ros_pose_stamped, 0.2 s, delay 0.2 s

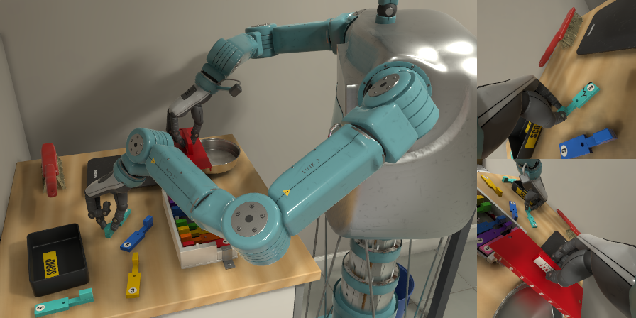R 484 -38 105, 0 0 -100, 91 41 0, 8, tips 16 34 125, 24 57 125, 6 57 126. L 600 215 28, 3 11 -99, -100 8 -2, 1, tips 15 -35 124, 16 -57 125, 6 -44 66. Base. Camera 233 975 641, 10 -86 -49, -99 -12 0
right_pose: {position: {x: 0.4841, y: -0.0383, z: 0.1052}, orientation: {x: 0.544, y: 0.839, z: -0.001, w: 0.001}}
right_gripper: {position: 0.0082}
right_thumb: {thumb_x: 0.0156, thumb_y: 0.0339, thumb_z: 0.1247}
right_index: {index_x: 0.0243, index_y: 0.0574, index_z: 0.1251}
right_middle: {middle_x: 0.0060, middle_y: 0.0568, middle_z: 0.1255}
left_pose: {position: {x: 0.6000, y: 0.2154, z: 0.0281}, orientation: {x: -0.679, y: 0.732, z: 0.029, w: 0.046}}
left_gripper: {position: 0.0006}
left_thumb: {thumb_x: 0.0154, thumb_y: -0.0350, thumb_z: 0.1239}
left_index: {index_x: 0.0159, index_y: -0.0574, index_z: 0.1253}
left_middle: {middle_x: 0.0065, middle_y: -0.0438, middle_z: 0.0663}
base: {forward: 0.0000, left: 0.0000, turn_left: 0.000}

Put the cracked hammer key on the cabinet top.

right_pose: {position: {x: 0.4841, y: -0.0383, z: 0.1055}, orientation: {x: 0.544, y: 0.839, z: -0.001, w: 0.001}}
right_gripper: {position: 0.0000}
right_thumb: {thumb_x: 0.0161, thumb_y: 0.0409, thumb_z: 0.1228}
right_index: {index_x: 0.0238, index_y: 0.0548, index_z: 0.1242}
right_middle: {middle_x: 0.0063, middle_y: 0.0531, middle_z: 0.1240}
left_pose: {position: {x: 0.6003, y: 0.2154, z: 0.0277}, orientation: {x: -0.679, y: 0.732, z: 0.029, w: 0.047}}
left_gripper: {position: 0.0037}
left_thumb: {thumb_x: 0.0152, thumb_y: -0.0322, thumb_z: 0.1241}
left_index: {index_x: 0.0158, index_y: -0.0600, index_z: 0.1256}
left_middle: {middle_x: 0.0064, middle_y: -0.0437, middle_z: 0.0661}
base: {forward: -0.0002, left: 0.0000, turn_left: 0.000}
